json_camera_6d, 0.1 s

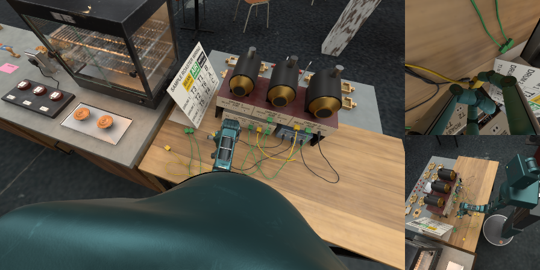R 72 15 900, -27 -9 96, -34 -92 -18, 30, tips 0 29 107, 18 10 151, -18 10 151. Base. Head 19 60. Camera 852, 0 -50 -87
{"arm": {"position": [0.072, 0.015, 0.900], "rotation": [-0.900, 0.378, -0.216, -0.344, -0.922, -0.181], "gripper": 0.030, "thumb": [0.000, 0.029, 0.107], "index": [0.018, 0.010, 0.151], "middle": [-0.018, 0.010, 0.151]}, "base": [0.000, 0.000, 0.000], "head": [0.334, 1.052]}

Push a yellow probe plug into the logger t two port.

{"arm": {"position": [0.099, 0.004, 0.905], "rotation": [-0.982, 0.163, -0.094, -0.148, -0.978, -0.147], "gripper": 0.015, "thumb": [0.000, 0.029, 0.106], "index": [0.002, 0.001, 0.143], "middle": [-0.002, 0.002, 0.143]}, "base": [0.000, 0.000, 0.000], "head": [0.334, 1.052]}
